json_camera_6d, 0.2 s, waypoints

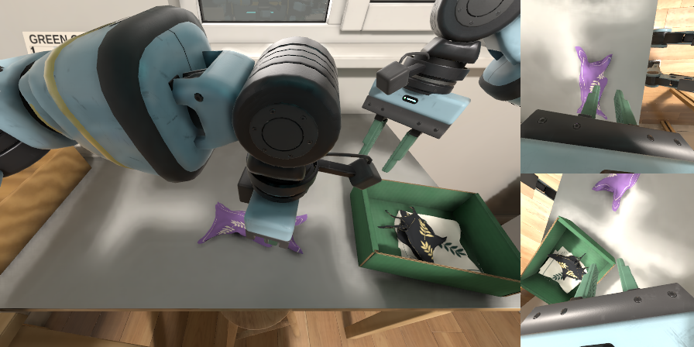R 206 -28 348, -13 76 64, -66 -55 51, 35. L 22 82 305, 0 64 77, -27 74 -62, 27. Base. Head 0 46. Camera 1146, 0 -70 -72
{"right": {"position": [0.206, -0.028, 0.348], "rotation": [-0.740, 0.354, -0.572, -0.660, -0.549, 0.513], "gripper": 0.035}, "left": {"position": [0.022, 0.082, 0.305], "rotation": [0.963, 0.205, -0.173, -0.268, 0.741, -0.616], "gripper": 0.027}, "base": [0.000, 0.000, 0.000], "head": [-0.001, 0.799]}

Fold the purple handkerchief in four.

{"right": {"position": [0.199, -0.027, 0.351], "rotation": [-0.680, 0.399, -0.615, -0.723, -0.504, 0.473], "gripper": 0.035}, "left": {"position": [0.024, 0.085, 0.303], "rotation": [0.995, 0.081, -0.066, -0.104, 0.773, -0.626], "gripper": 0.027}, "base": [0.000, 0.000, 0.000], "head": [-0.001, 0.798]}
